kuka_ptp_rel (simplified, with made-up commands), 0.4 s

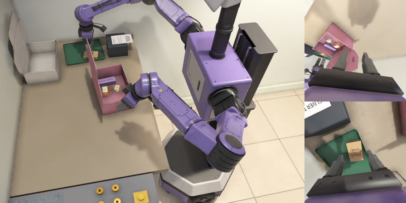R joints 132 44 30 73 -26 -91 44, 578 -409 71, -1 1 -100, 15 99 1, 70. L joints 135 56 68 125 -56 -70 46, 463 102 183, 42 -36 -83, 67 74 1, 44. Torso joints 602. Base. Camera 526 818 1047, -16 -62 -77, -98 20 4

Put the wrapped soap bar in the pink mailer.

R: PTP_REL {A1 -0.91, A2 -0.48, A3 0.02, A4 -1.14, A5 0.82, A6 -0.21, A7 -0.56}
R: GRIP(74.0)
L: PTP_REL {A1 -0.09, A2 -0.14, A3 -0.01, A4 -0.16, A5 0.00, A6 0.04, A7 -0.05}
